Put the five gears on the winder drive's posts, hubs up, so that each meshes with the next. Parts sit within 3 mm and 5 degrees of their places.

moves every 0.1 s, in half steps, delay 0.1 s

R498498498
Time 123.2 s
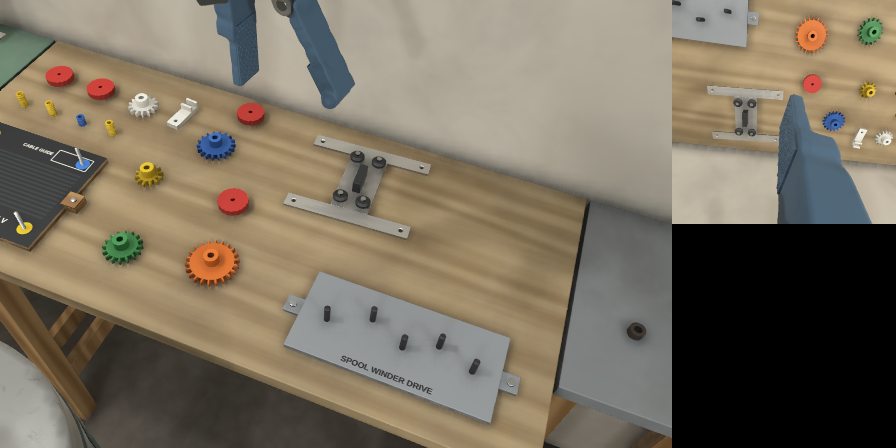C552 R479599372500600500414500551090e428489306

R493504497496496499500
R487512495487488497500
R478524492476476493500
R470536492467466491500
R465544489463456488500
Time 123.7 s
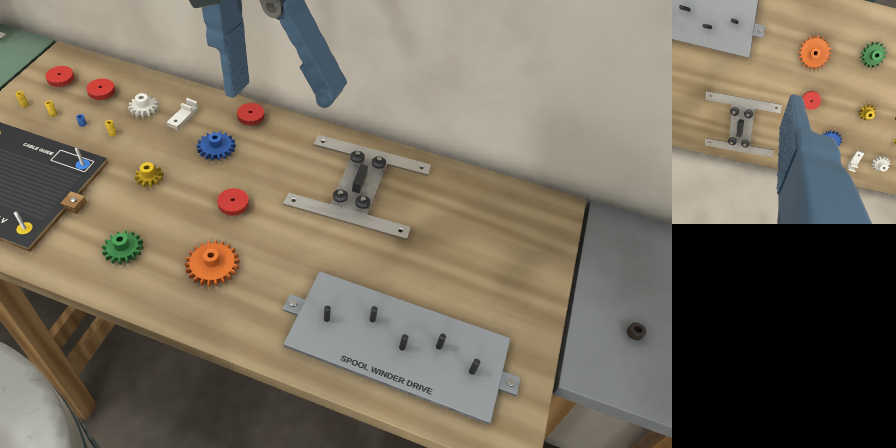C552 R475604371506599485407511535090e428491312

R461550488458448485500
R459550488458444485500
R461550492462442484493
R463550492464442483500
R463550492466440483484
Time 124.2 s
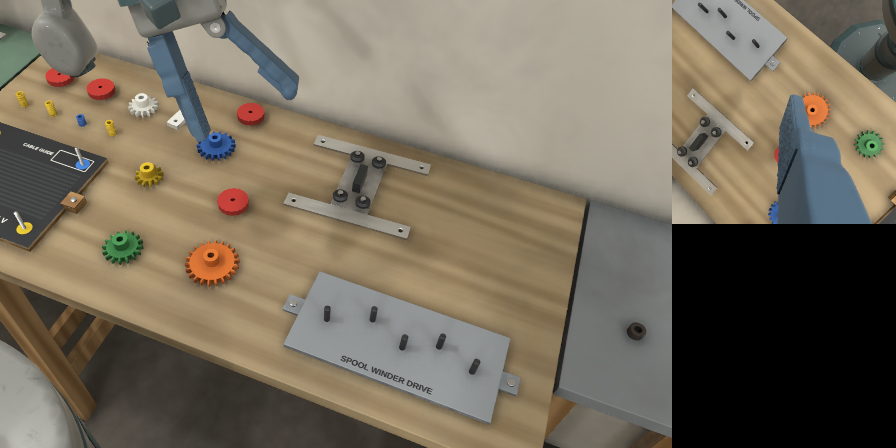C552 R465618369536585461407530478088e423497329

R462548496468438484500
R465548497470436486489
R465548497473436487500
R465550497475436489489
R463550500475434489500
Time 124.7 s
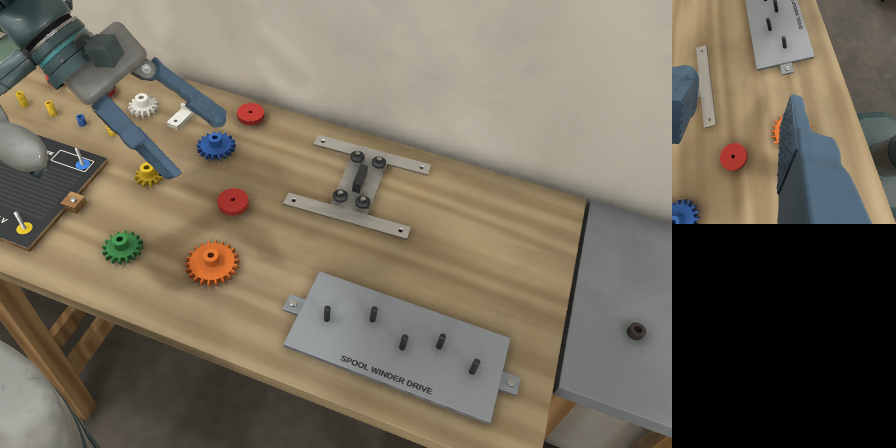C552 R457631368566569470437529428058e413503340

R464550502476434491490
R462550502476434493500
R462550502477434497494
R462550502479434498500
R464546502480438500500
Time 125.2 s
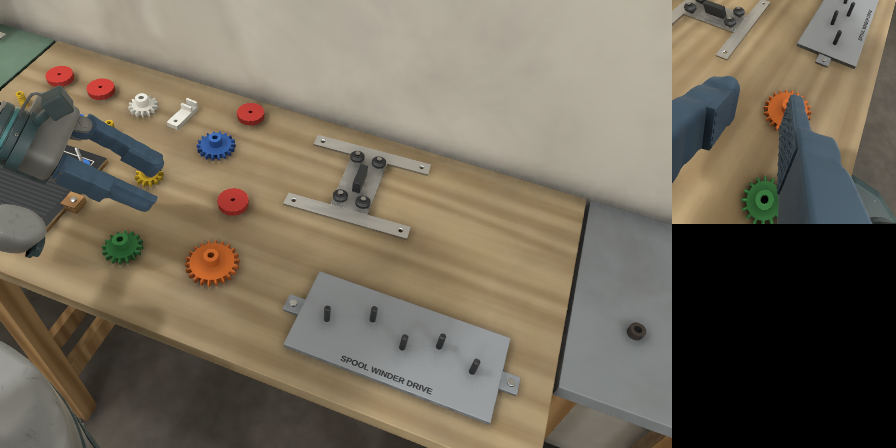C552 R445646370581559506500510400035e395514353

R467542499482452500500
R471538498488468501500
R477532499494482501500
R484524499498492502497
R491514498
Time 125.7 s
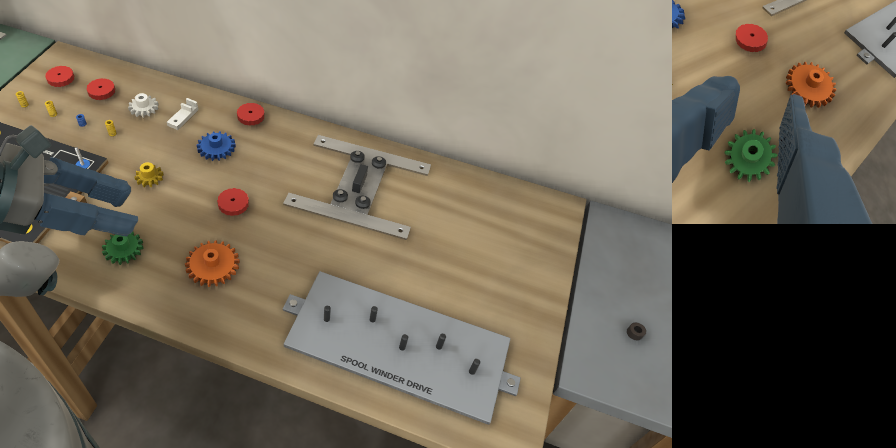C552 R438656370577560522528500404035e386523358

hold
hold
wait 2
R500498498
hold
R500506498
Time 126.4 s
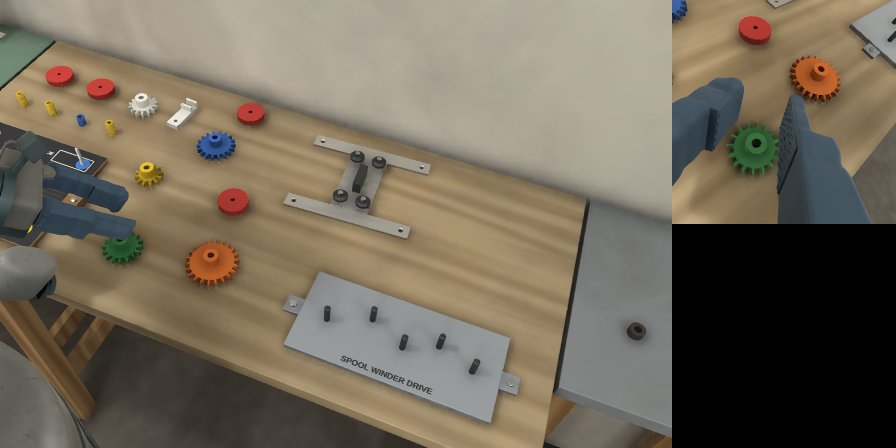C552 R437657370577560522528500404032e386523359

R498518498
R496526499
R498526498
R500524498
R500520498
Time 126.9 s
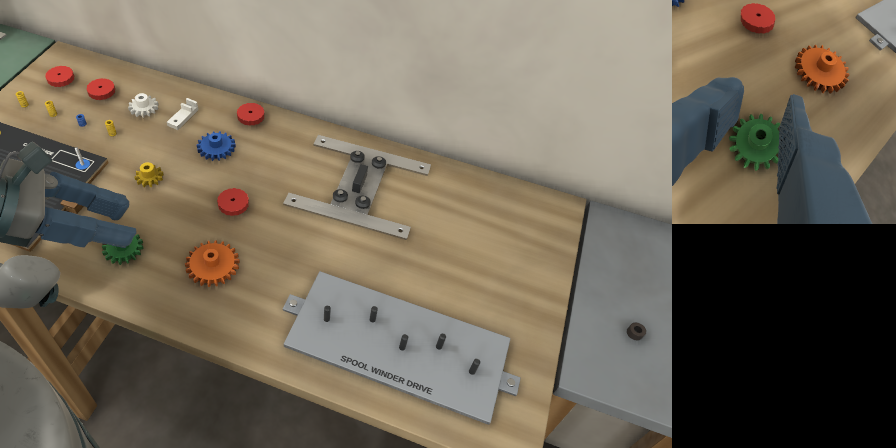C552 R436663370577560522527500404032e384530363

R500514498
R502510498
R502506498
hold
hold
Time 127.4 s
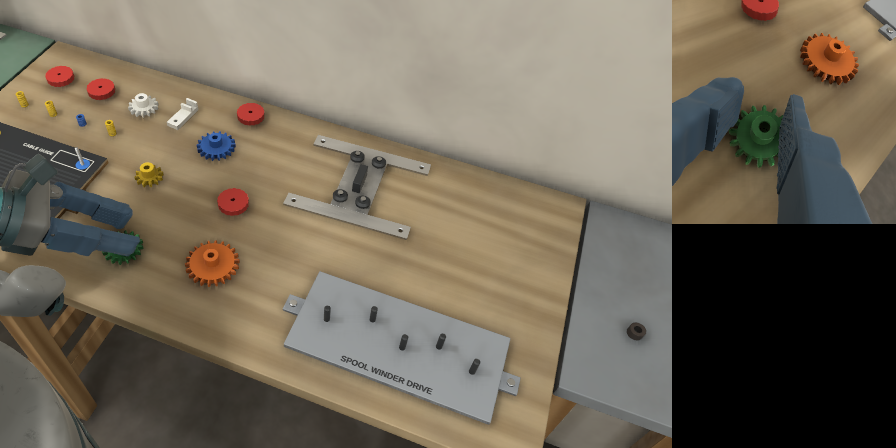C552 R436667370577560522527500404032e383533365

R500498498502500500467
hold
hold
hold
R502494498
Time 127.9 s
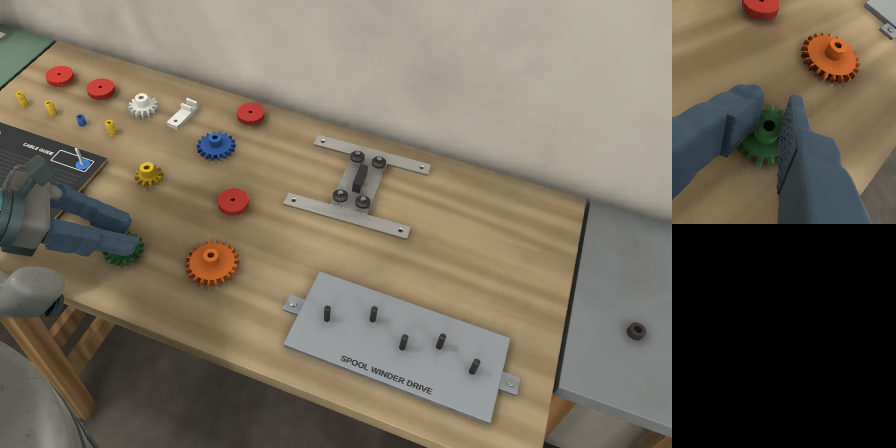C552 R436667370577560522528501404017e383534365

R503476495
R509454494
R526432486500504500500
R547424480500506498500
R573442476500512498500
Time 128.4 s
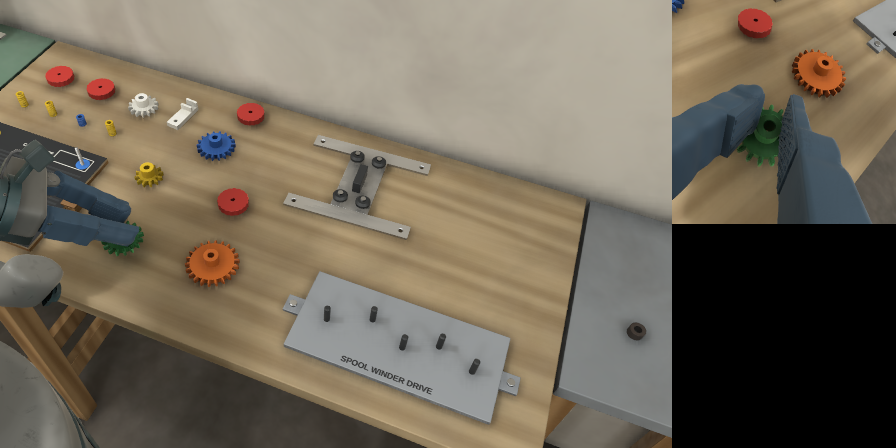C552 R440656369577560521526501403017e391520357

R591466474500518498500
R599486466500522500500
R600496454502524500500
R598500442502526498500
R597500436500528498500
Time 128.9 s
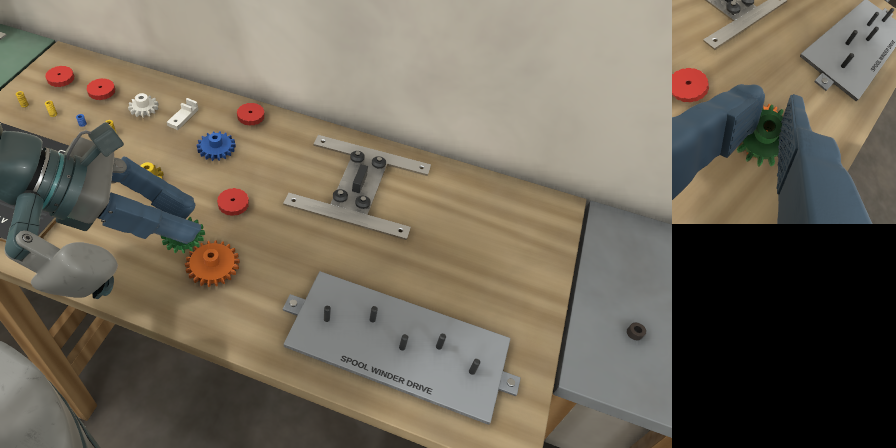C552 R465650360579560507508501400017e415516356

R598502440500528500500
R597502446500524500500
R596504453500520498500
R591506458500516498500
R578512465500510500500
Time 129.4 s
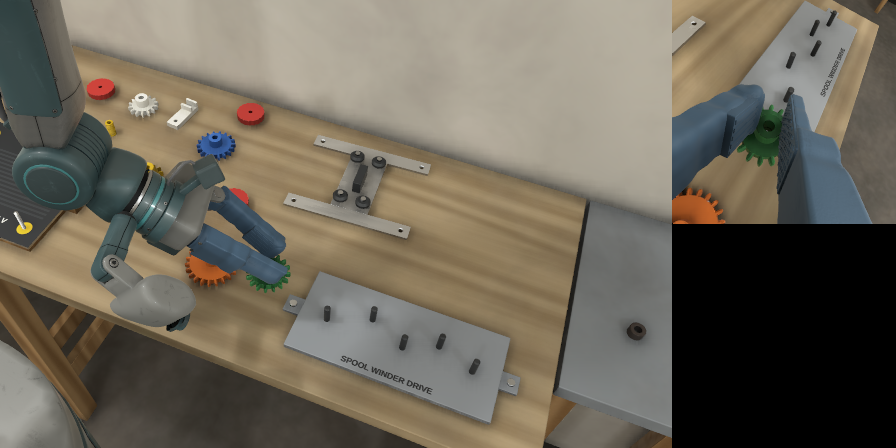C552 R491651347579560489487500401017e441518351

R564516472502504500500
R543518481
R524516489
hold
hold
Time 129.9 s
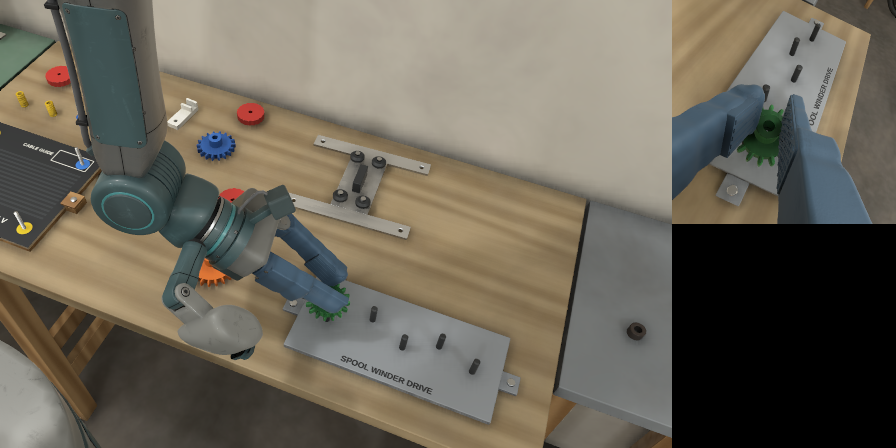C552 R504655342579560487484501401017e452521349

R498498500
hold
hold
R496502499498500500500
R494506499
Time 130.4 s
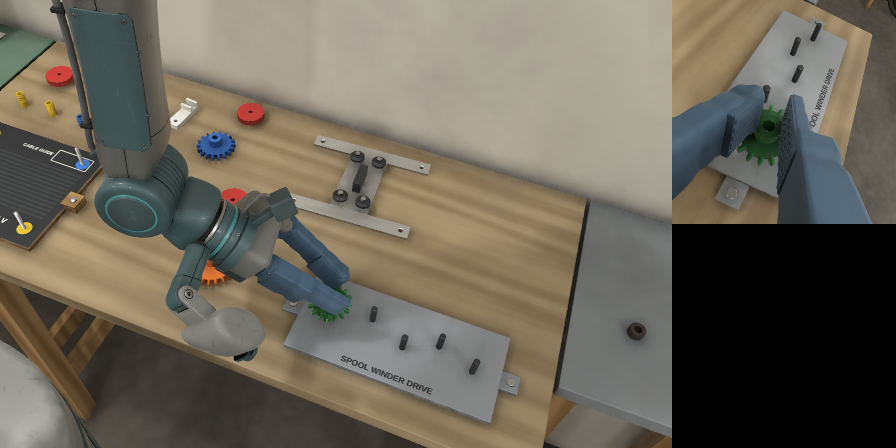C552 R505655342579560487484501401017e452522349

R496508499
R498508498
R500508498
R500508498
R498508498
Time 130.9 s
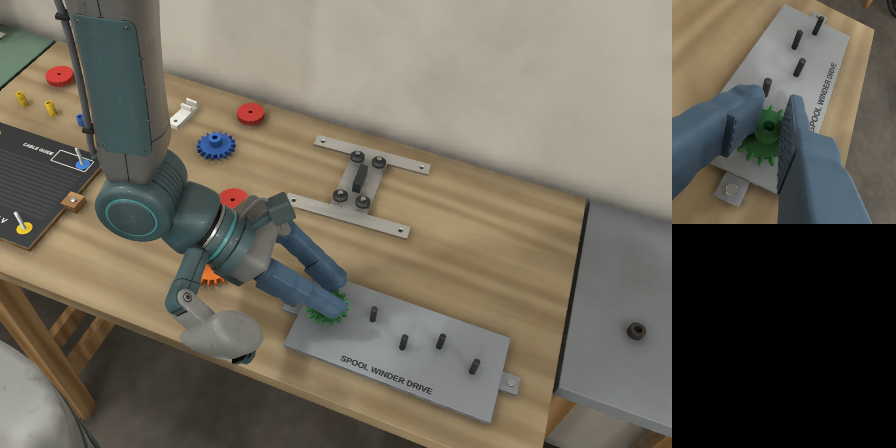C552 R504658342579560487484500401017e453525351

R498510498
R498510498
R500508498
R500508500
R498508498
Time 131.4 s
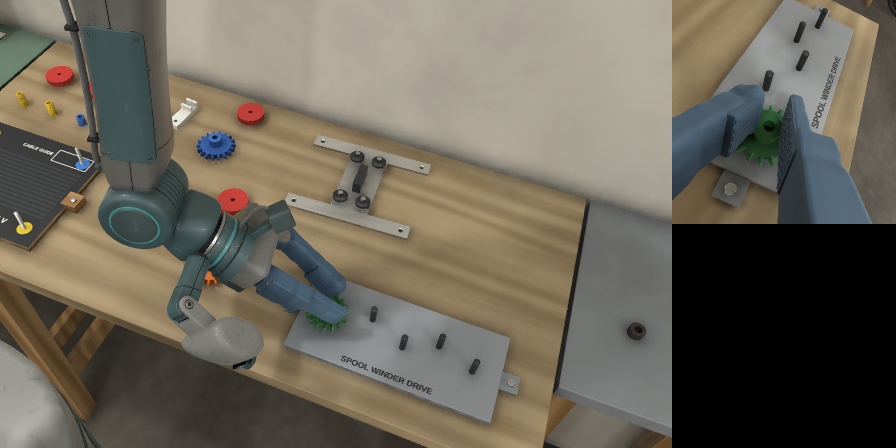C552 R504661342579560487484500401017e454528353

R498508498
R498508498
R498508498
R498508498
hold
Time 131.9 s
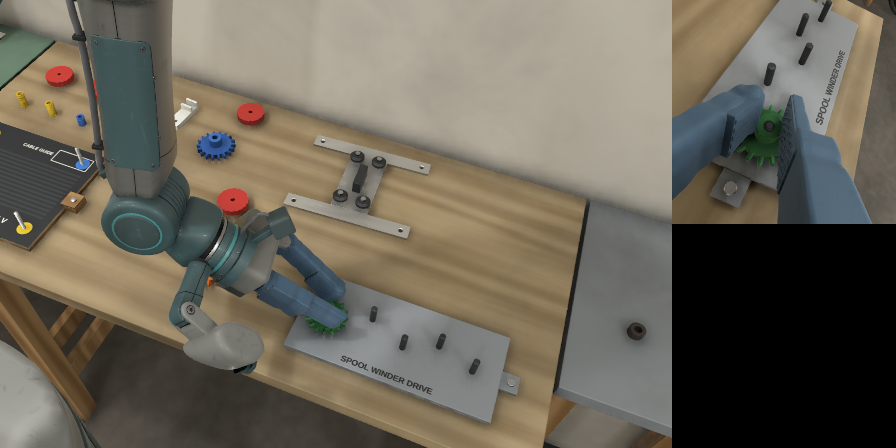C552 R504664342579560487484500401017e455531355

hold
R498498498500500500516
hold
hold
hold
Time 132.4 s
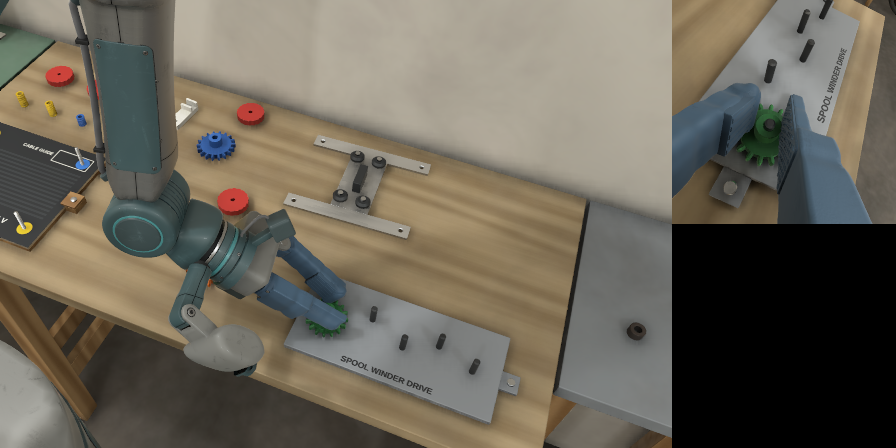C552 R504664342579560487483500401029e455531355

hold
R500496498
R499492496
R495478497
R490460502
R469454517500496498500
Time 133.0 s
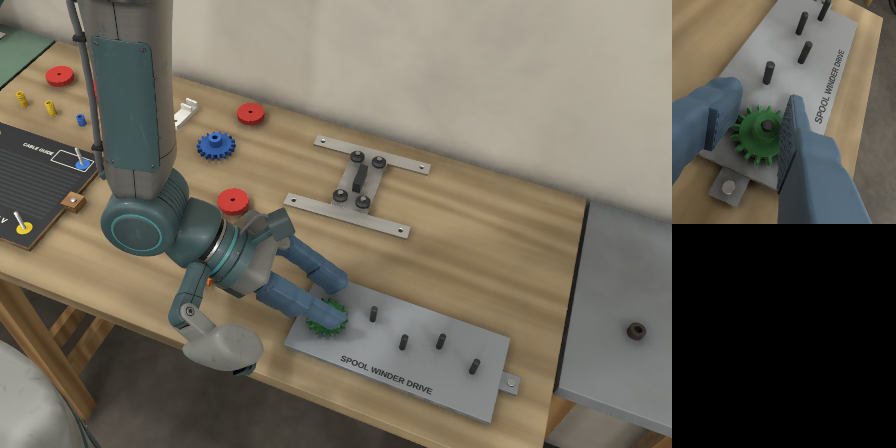C552 R503662342579560487484500401033e453527353

R440462535500490498500
R419476550500484500500
R412490556500478500500
R411500554502474500500
R413506554502474500500
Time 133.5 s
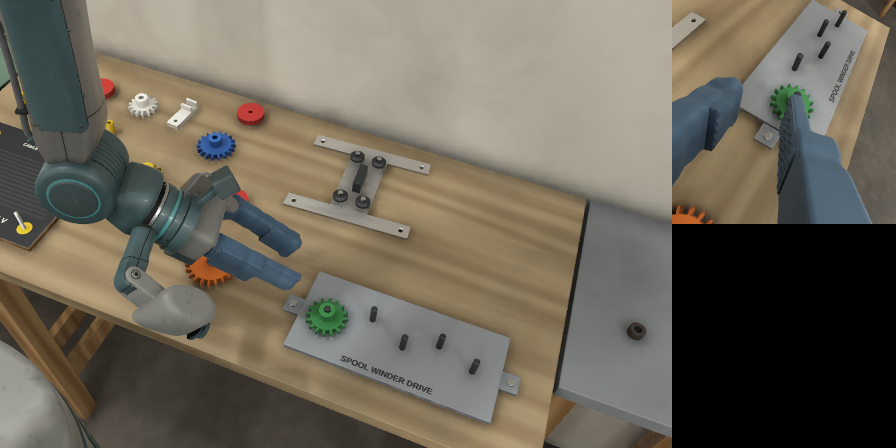C552 R485655353580559497497500400033e431522359

R424510547500480500500
R437514538500488500500
R455518526500494502500
R472518514
R487512505
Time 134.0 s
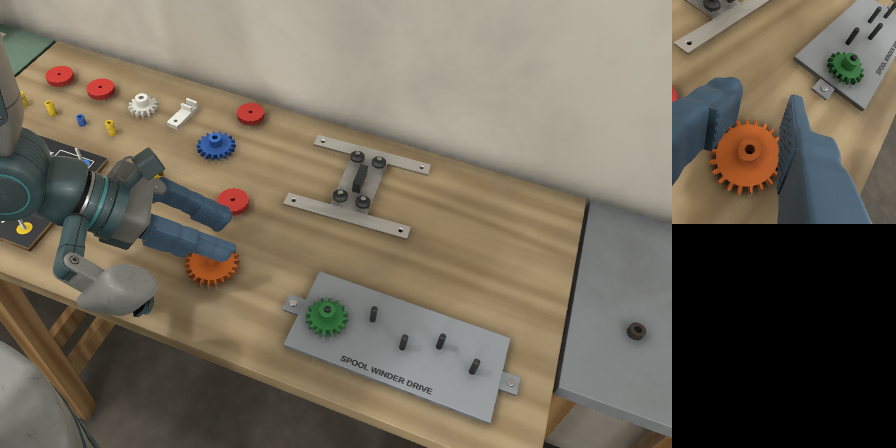C552 R468659363580559508510500400033e416527365

R496504501
hold
hold
hold
hold
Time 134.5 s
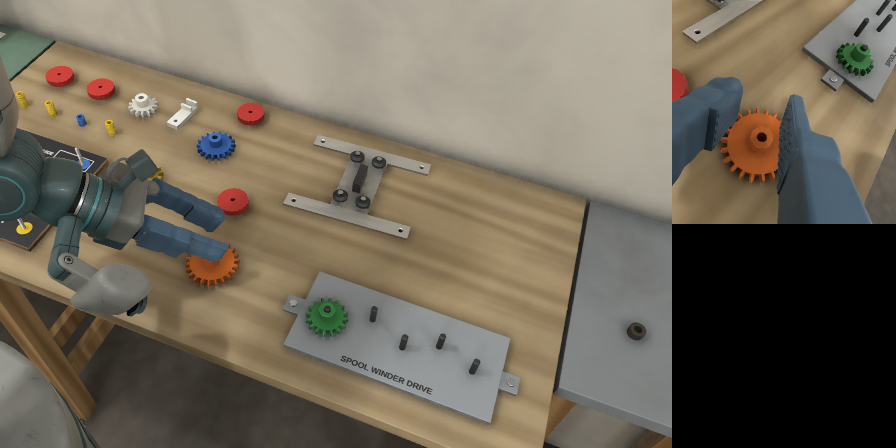C552 R467660364580560508510500401033e415527365

hold
R501496496
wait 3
R502508498
R502520498
R500524498
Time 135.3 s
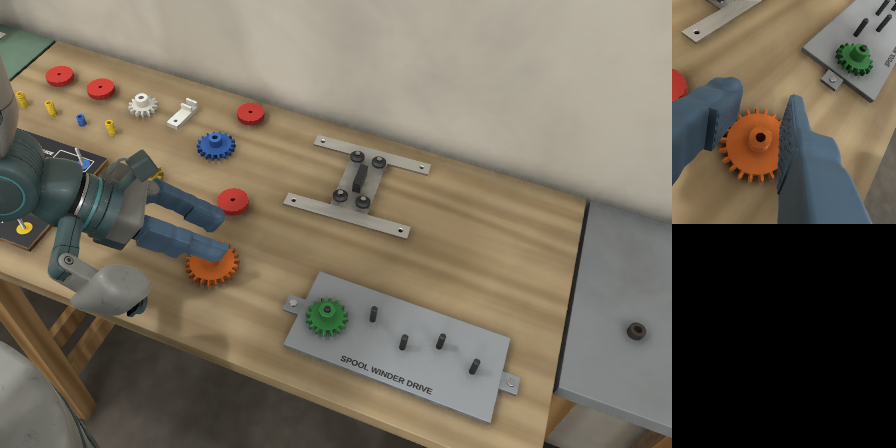C552 R467661363580560508510500401033e415529366

R500520498
R500514498
R501510496
hold
R502502498
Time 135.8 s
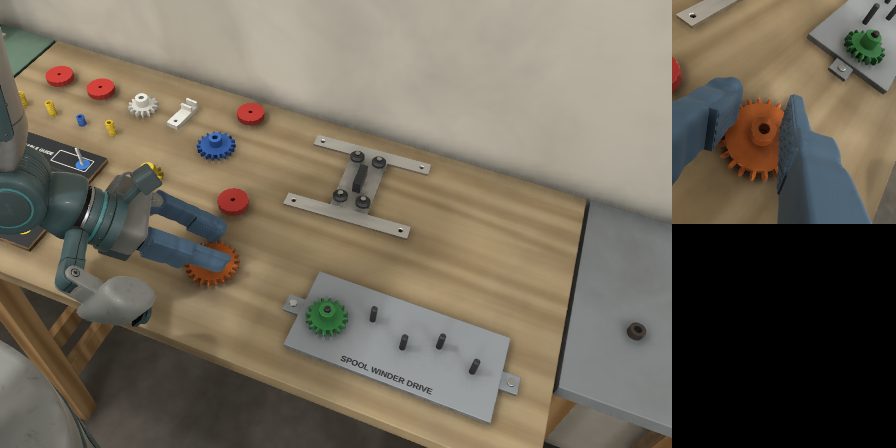C552 R467666363580560508510500401033e415534369

R500500498
R500498498500500500467
hold
hold
hold
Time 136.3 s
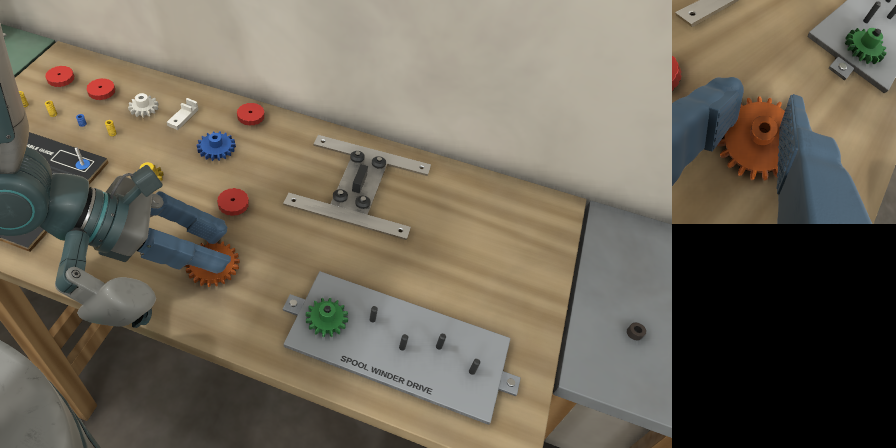C552 R467666363580560508510500401019e415534369

hold
hold
R501490496
R503472495
R514450491
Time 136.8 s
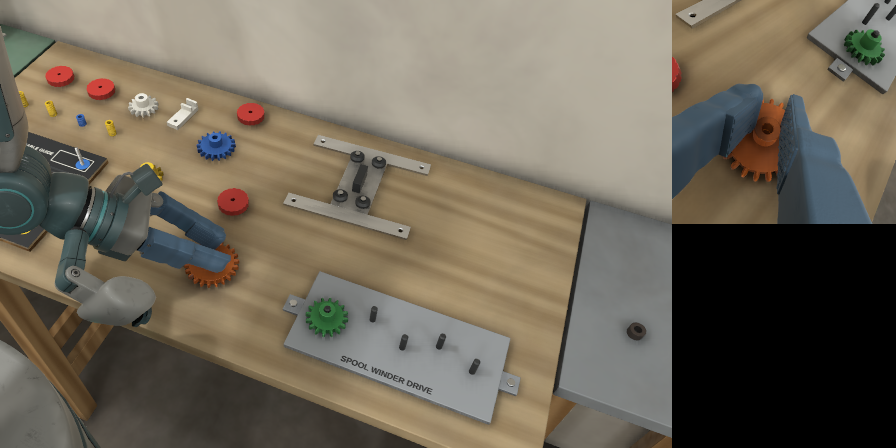C552 R467665363580560508510500401018e415533369

R530434485502502500500
R552438476500506500500
R572456466500508500500
R588476461500510500500
R591490458502512498500
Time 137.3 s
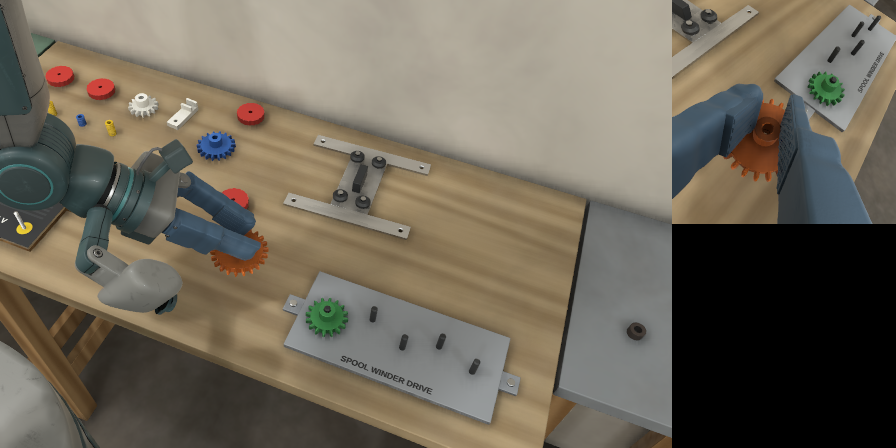C552 R480652358580560505506500400018e426519357

R591498458502514498500
R591502458500514498500
R589502458500512500500
R585504459500510500500
R576506463
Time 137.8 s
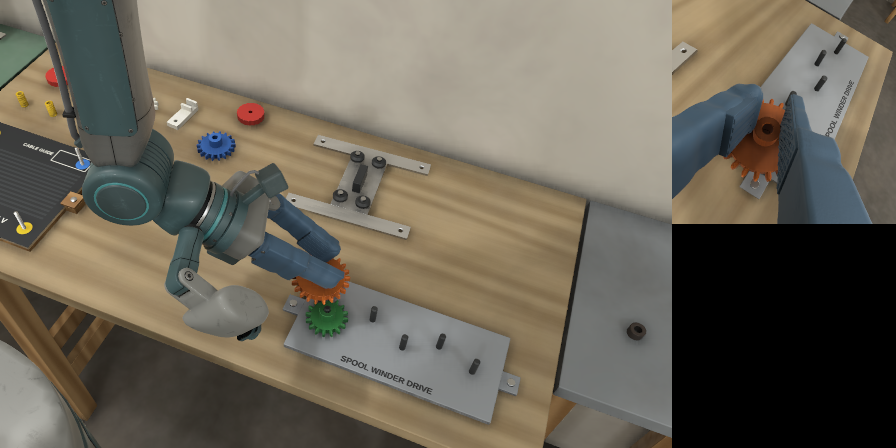C552 R507652347580560495494500400018e452519346

R564510472500504498500
R545512480
R528514488
R513510493
R505502495502500500500
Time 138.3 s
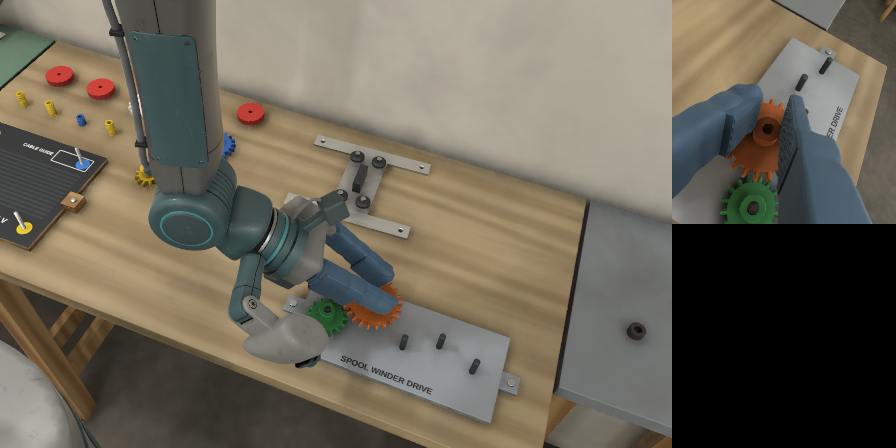C552 R519656342580560493492500400018e463523342

R500498498
hold
hold
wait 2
R494496501
hold
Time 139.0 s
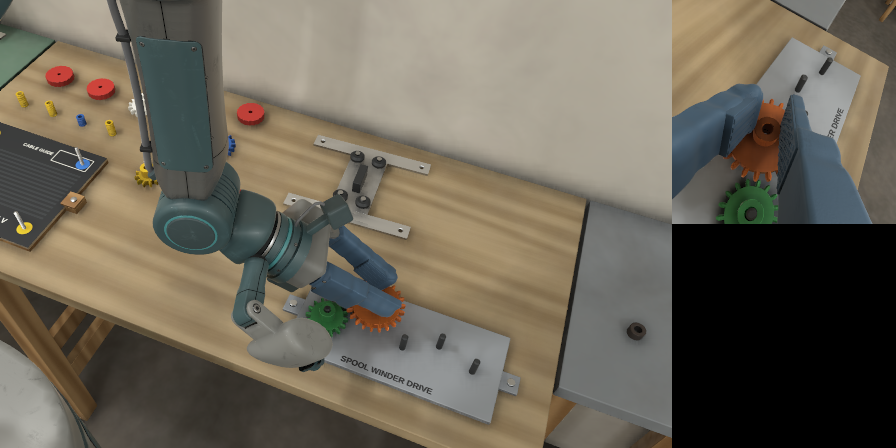C552 R519656342580560494492501400018e463523342

hold
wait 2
R500502498500500498500
R502506498498500498500
R500508498
R498508498500498498500
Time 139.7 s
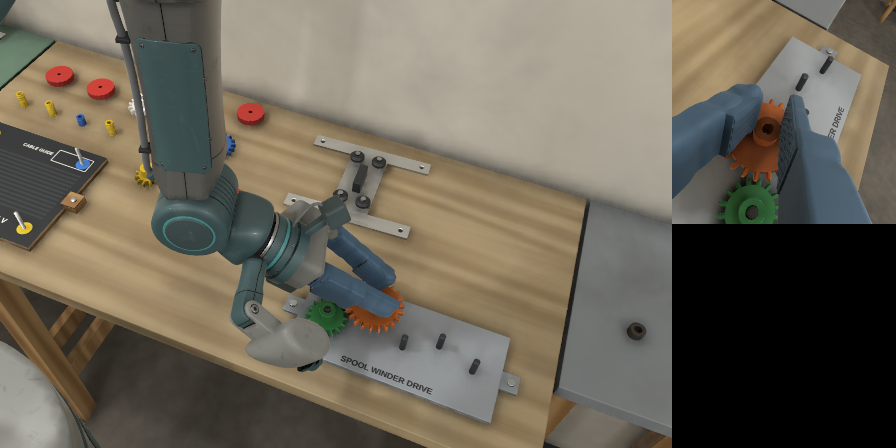C552 R519657342580559493492500400018e463524343

R498508498
R500510498500498500500
R500510500500498500500
R498508500500498500500
R498508498
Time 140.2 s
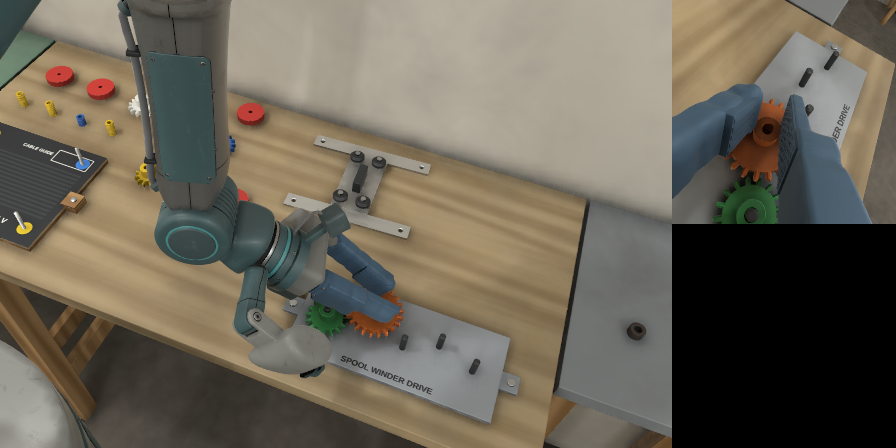C552 R519660342581559495494500400018e465528344

R498508498
R498510498
R498510498
R498508500
R498508500
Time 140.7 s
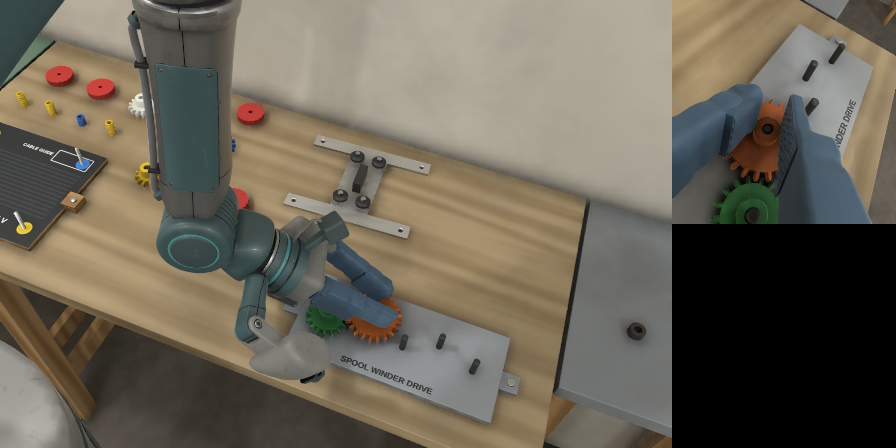C552 R519663342581559495494500400018e467531346

R498504498
hold
hold
R500498498500500500515
hold
hold
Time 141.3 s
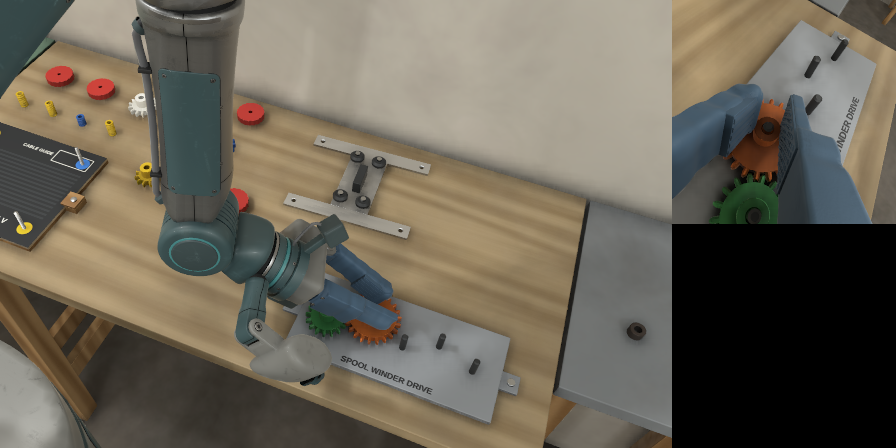C552 R519664342581559495494500400019e467531346

hold
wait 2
R498496498
R497494497
R495480497
R490460502
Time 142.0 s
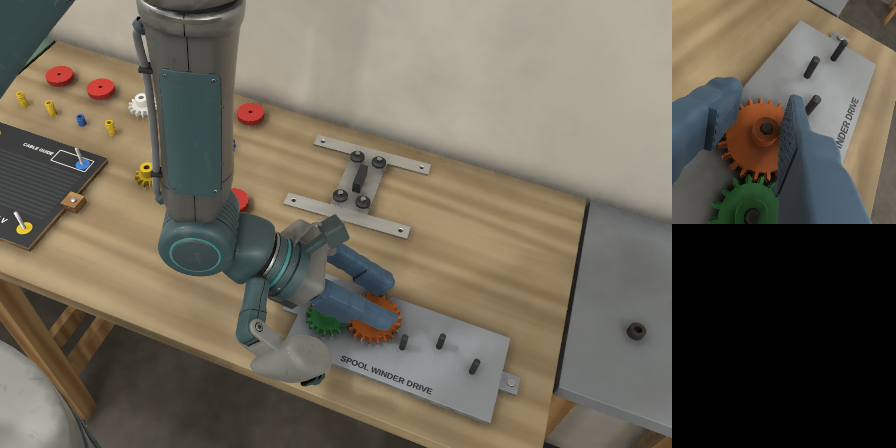C552 R519663342581559495494500400033e467530345

R473448518500498500500
R447452540500496500500
R427466559500492500500
R416482567500486500500
R415494570500478500500
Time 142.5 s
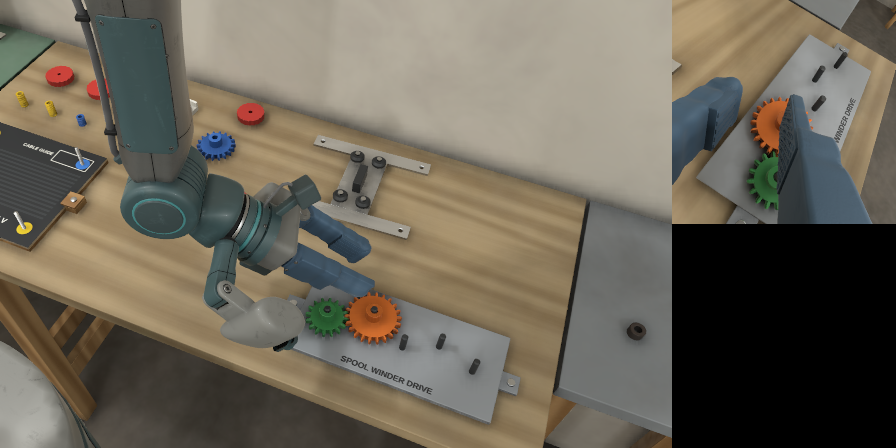C552 R507653351581559499499500400033e449520349

R415500572500470500500
R417500569500466500500
R418500567502464502500
R422502566500462502500
R424502564500460502500
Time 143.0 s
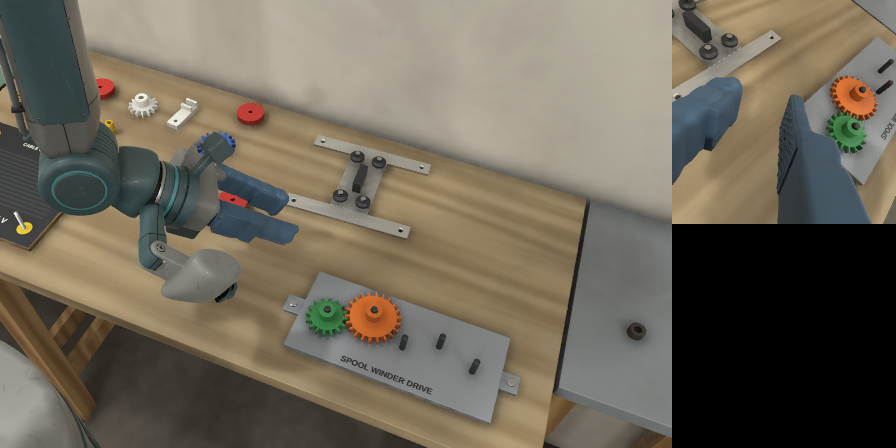C552 R484653369578559521527500404033e432520357

R424502564500460502500
R422500564500462502500
R419500569500462500500
R415500572502464500500
R415504570502470502500
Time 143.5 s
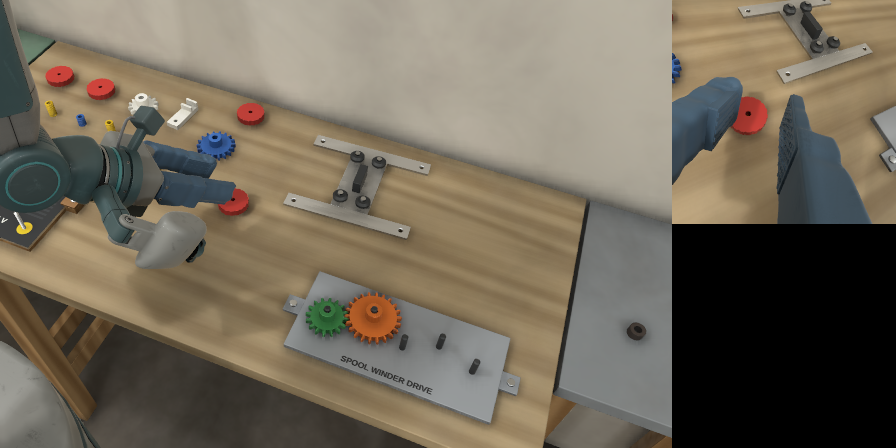C552 R462654387566559546558499419033e418521360

R416506565500476502500
R425510559500482502500
R437514548
R457518536
R472520520500498500500
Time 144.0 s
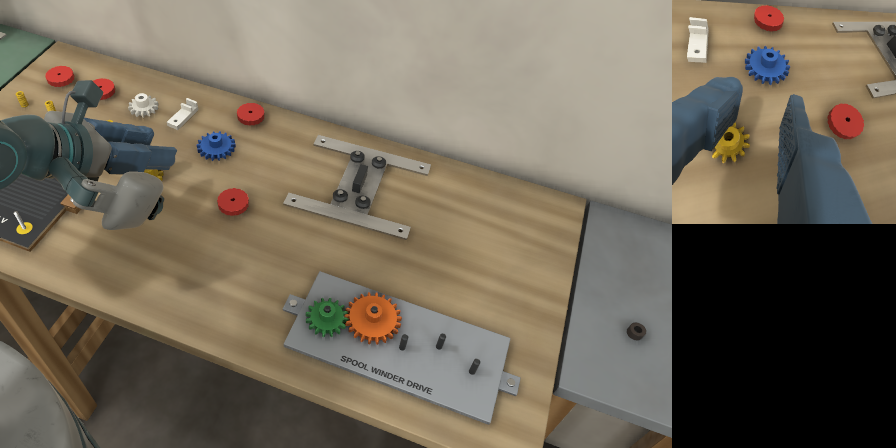C552 R442657403557559556570500429033e404525363

R486514509
R496506501
hold
hold
hold
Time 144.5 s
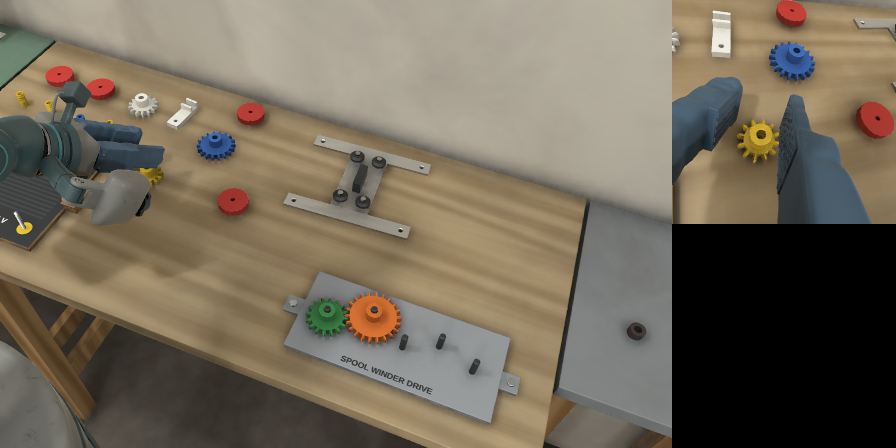C552 R439660405557559557570500429033e402527365

hold
hold
R501496496
R503496495
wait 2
R500498498
R500500498
R500508500
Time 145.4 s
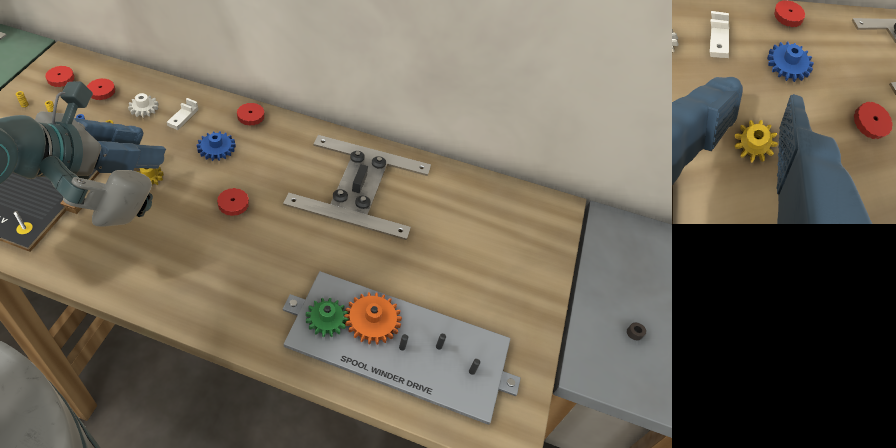C552 R440660405557560557571500429033e403527365

R500518502500500502500
R500522502
R500520500
R500514498
R499508496
